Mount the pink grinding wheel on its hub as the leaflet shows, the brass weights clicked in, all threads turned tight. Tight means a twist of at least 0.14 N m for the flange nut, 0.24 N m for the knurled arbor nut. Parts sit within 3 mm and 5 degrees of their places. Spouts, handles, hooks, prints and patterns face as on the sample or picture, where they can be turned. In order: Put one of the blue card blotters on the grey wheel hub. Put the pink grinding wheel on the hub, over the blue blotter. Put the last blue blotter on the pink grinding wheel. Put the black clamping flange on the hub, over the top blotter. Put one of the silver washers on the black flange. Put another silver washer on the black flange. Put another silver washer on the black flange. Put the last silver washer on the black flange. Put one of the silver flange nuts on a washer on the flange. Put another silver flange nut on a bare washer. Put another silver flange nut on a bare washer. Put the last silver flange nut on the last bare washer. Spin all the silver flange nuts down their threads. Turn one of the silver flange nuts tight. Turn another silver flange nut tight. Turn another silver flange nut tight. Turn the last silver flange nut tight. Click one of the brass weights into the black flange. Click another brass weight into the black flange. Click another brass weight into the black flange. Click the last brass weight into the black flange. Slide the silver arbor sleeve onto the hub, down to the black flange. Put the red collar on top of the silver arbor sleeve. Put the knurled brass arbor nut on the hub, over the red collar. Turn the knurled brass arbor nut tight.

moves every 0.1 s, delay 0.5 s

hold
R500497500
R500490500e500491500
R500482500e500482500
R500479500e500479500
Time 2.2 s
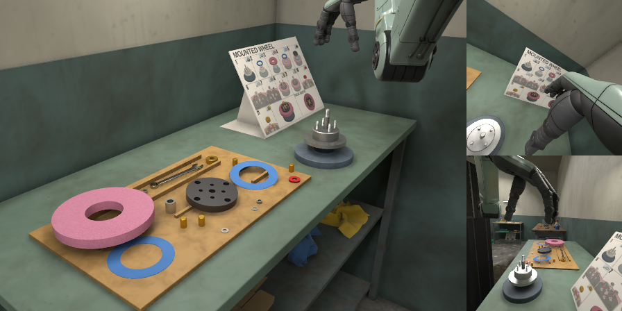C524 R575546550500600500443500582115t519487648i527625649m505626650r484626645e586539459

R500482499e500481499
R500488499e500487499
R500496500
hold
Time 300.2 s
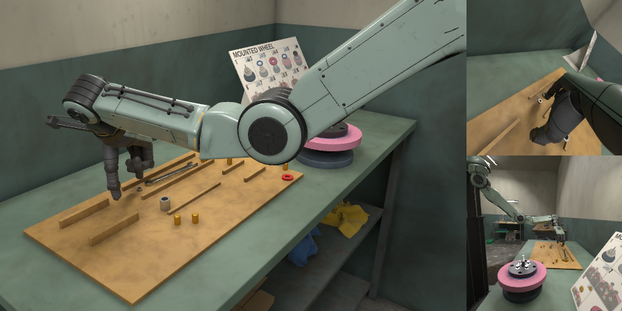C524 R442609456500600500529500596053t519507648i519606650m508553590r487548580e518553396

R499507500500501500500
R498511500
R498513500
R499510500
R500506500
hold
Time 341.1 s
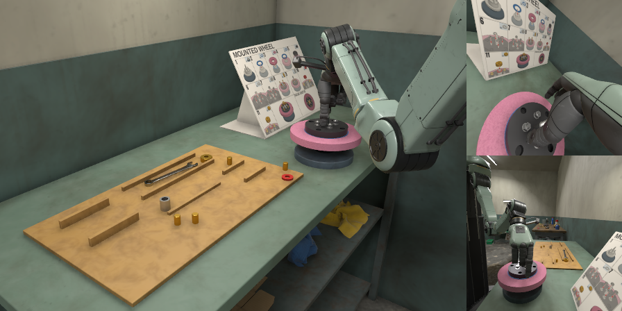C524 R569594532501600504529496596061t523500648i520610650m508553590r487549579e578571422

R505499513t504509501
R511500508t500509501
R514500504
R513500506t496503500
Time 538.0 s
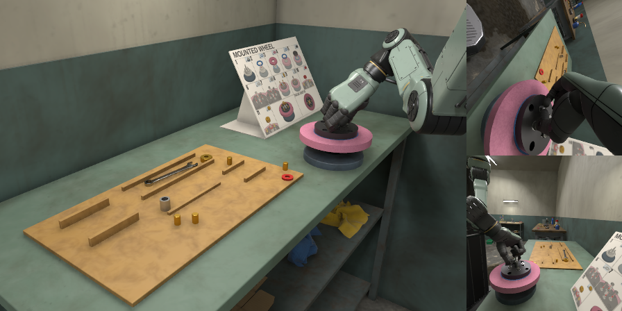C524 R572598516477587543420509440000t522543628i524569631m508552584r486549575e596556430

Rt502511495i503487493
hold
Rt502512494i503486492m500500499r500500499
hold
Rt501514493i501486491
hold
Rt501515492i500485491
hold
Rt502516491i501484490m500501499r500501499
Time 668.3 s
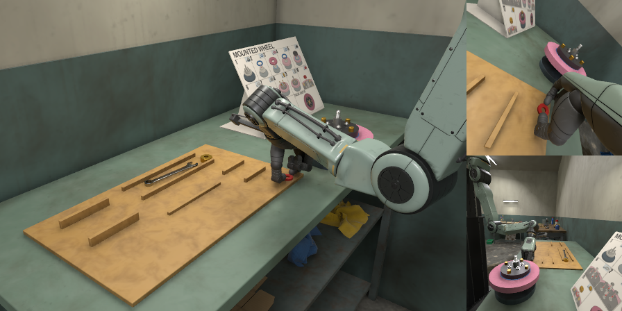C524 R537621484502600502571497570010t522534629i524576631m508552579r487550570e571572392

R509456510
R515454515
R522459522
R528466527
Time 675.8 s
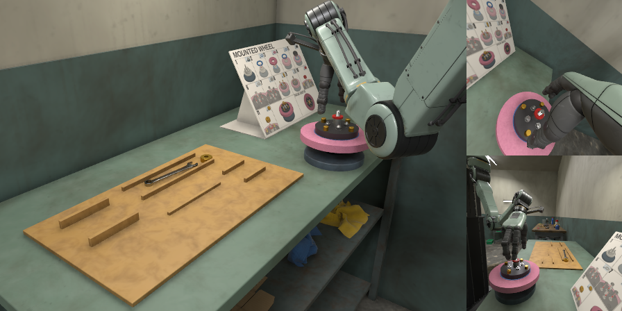C524 R568581520499600505571497571099t519498649i530616652m508617650r487549580e574563418

R449518495499493500500t500509500i500489500m500489500
R450517494499494501500t500508500i500490500m500490500
R450517494499494501500t500501500i500490500m500495500
R449517495500493500500t500502500i500495500m500497500
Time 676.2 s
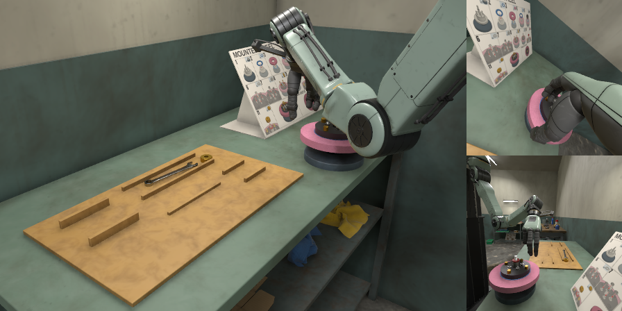C524 R546586517500600504564497577074t519511649i530607650m508603650r487549580e566561418

R449518495500493500500t500498500i501500500
R449518495499494501500t501505499i500499499m500496499r500500499
R450518495499494501500t500501500i500498500m500499500r500499500
R454519495500494501500t500502500i500499500m500499500r500499500
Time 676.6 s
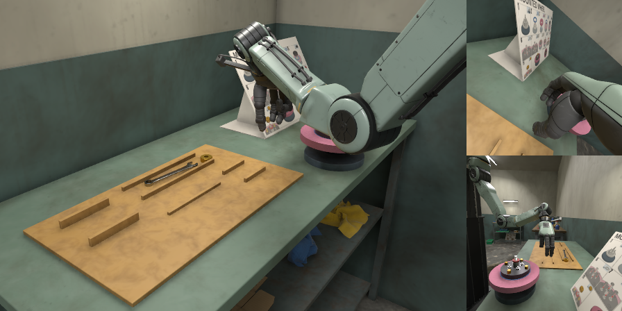C524 R523594515500600502556499583050t519522649i530593650m508590650r487549580e558559417

R461518495500495500500t500508499i500496500m500497499r500500498
R474515497500497500500t500501500i500500501m501500500r500501500
R486511499500498501500i500499500m500502500
R495506500i500501500r500500501
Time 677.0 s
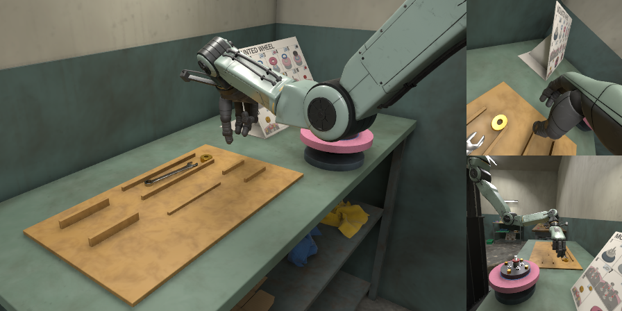C524 R500602512500600500548499588045t520524648i531589649m508587649r487549580e547554418

hold
hold
R500500500
hold
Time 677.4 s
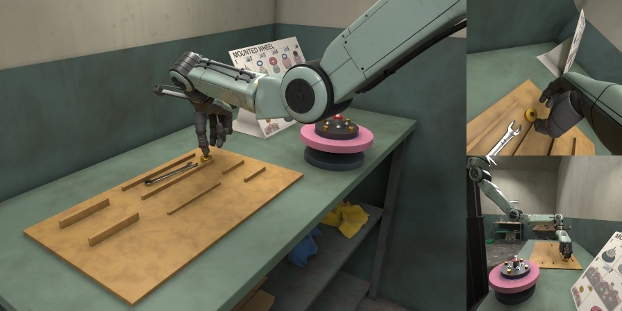C524 R486609511501600500542499591038t520528648i531587650m508585649r487548578e537546421

hold
hold
R498502501
R496506501
R495510501
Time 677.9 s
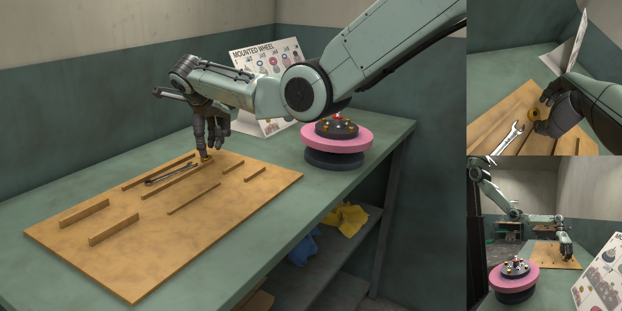C524 R485611511500600500542500591044t519525649i531588650m508588649r487548579e537546421

R496513502
R498510501
R500506500
hold
hold
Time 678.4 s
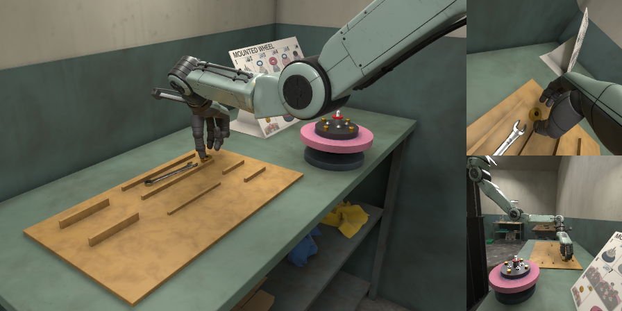C524 R484612511500600500542500591044t519525649i531588650m508588649r487548579e536545421

R500500500
hold
Rt500502500i500498500m500499500
Rt500505500i500495500m500496500
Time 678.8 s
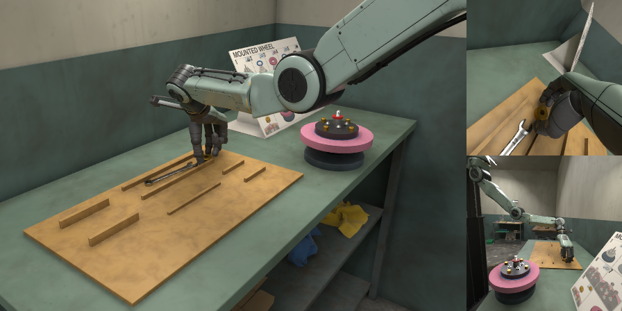C524 R483616511500600500542500591044t519525649i531588650m508588649r487548579e534542423

Rt500505500
Rt500505500i500495500m500496500
Rt500504500i500495500m500496500
Rt500504500i500495500m500496500
Rt500504500i500495500m500496500
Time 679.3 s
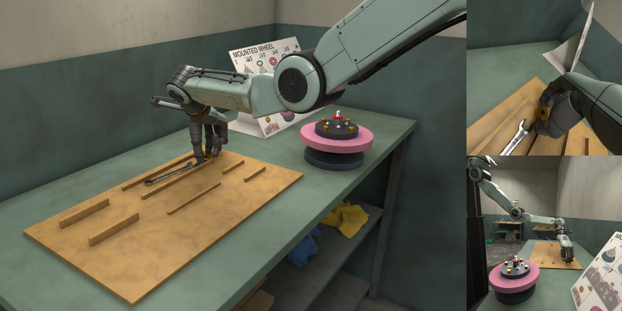C524 R483616511500600500542500591042t519526649i531587650m508588649r487548579e534542423

Rt500499500i500499500m500496500
Rm500496501
Rt500502499i500498499m500501500
Rt501511498i499495499m500499499r500500499
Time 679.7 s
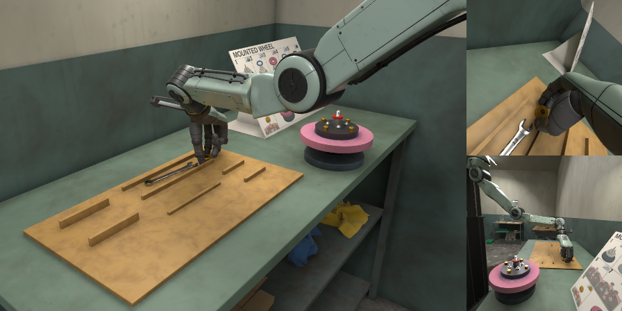C524 R483616511500600500542500591030t520531649i531580650m508582649r487548579e534542423

Rt501516496i499493498m500496497r500500496
Rm500494498
Rt501513497i499492498r500500496
Rr500500497
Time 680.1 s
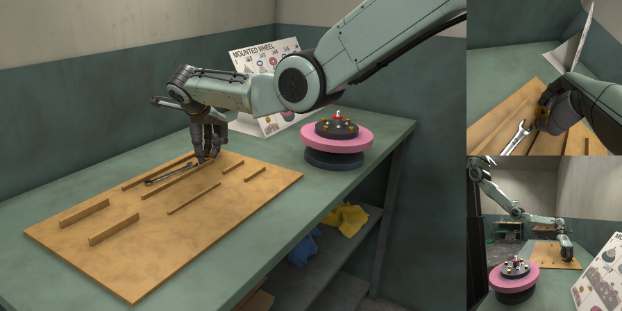C524 R483616511500600500542500591029t519530649i531579650m508578650r487548579e534542423

Rr500500497
Rt501513497r500500497
Rt501514497i499492498m500494498r500501497
Rr500501497
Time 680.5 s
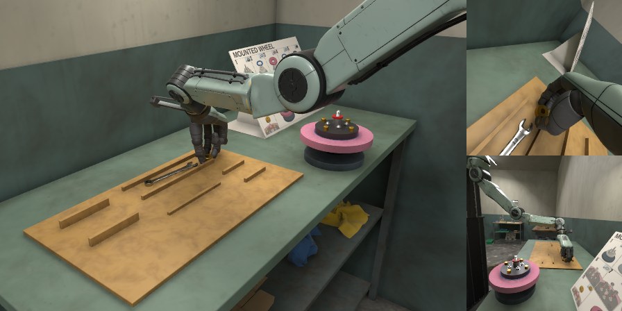C524 R483616511500600500542500591025t520534648i531578650m508579649r487548576e534542423

Rt501515496i499491498r500501497
R500497500
R500493500t501516496r500501498
R500488500m500493497r500502499
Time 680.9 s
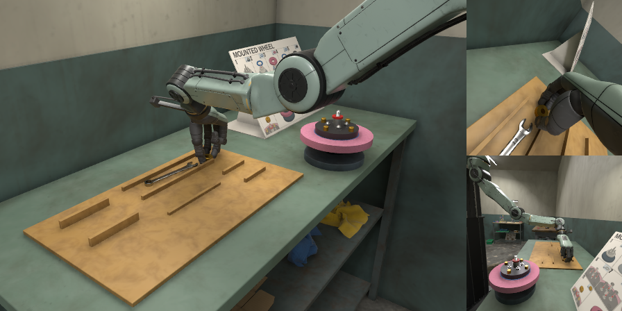C524 R483616511500600500542500591025t520534648i531578650m508579649r487549572e534542423

R500484500i498491497
R500485500t502517495i498490497m500492497
R500490500t502518495
R500495500
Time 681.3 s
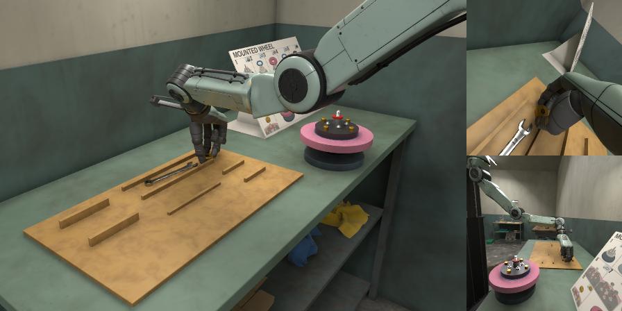C524 R483616511500600500542500591025t520534648i531577650m508579649r487550569e534543423

hold
hold
R502493500500499500500
R505486500
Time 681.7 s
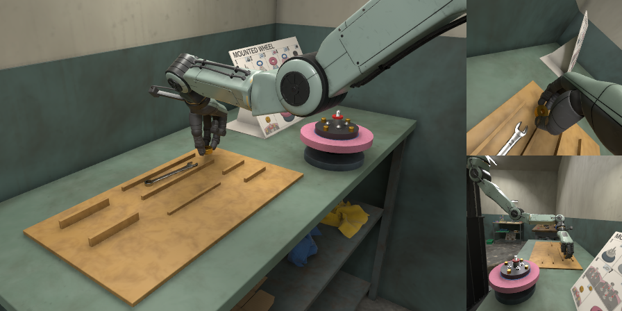C524 R483610511500600500542500591024t520534648i531577650m508578649r487552568e535544422

R514480501500497500500
R522476502500495500500
R531477503499493500500
R540480504499491500500
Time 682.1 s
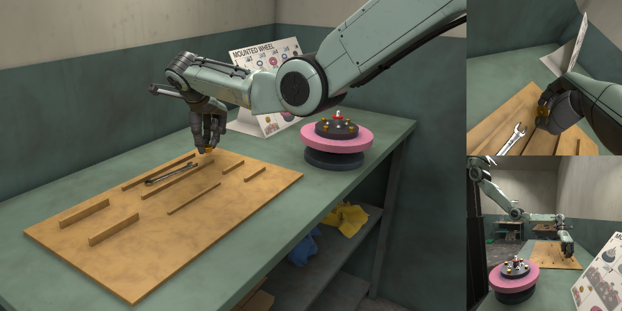C524 R483609511500600500542500591024t520534648i531577650m508578649r487552568e535544422

R545484505500490500500
R549486505500489500500
R552487505500488500500
R553487506499488500500
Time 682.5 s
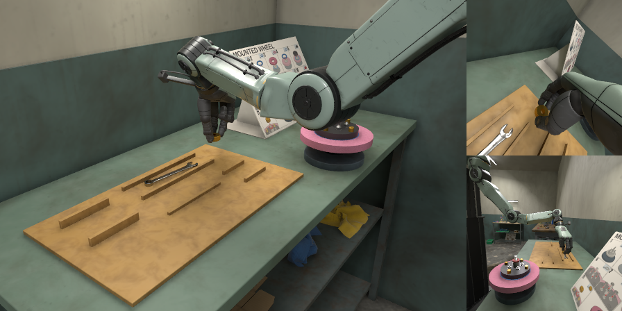C524 R490599512500600500536500593024t520534649i531577650m508578649r487552568e541549420

R553487506499488500500
R553487506500488500500
R553488505500488500500
R552488505500488500500
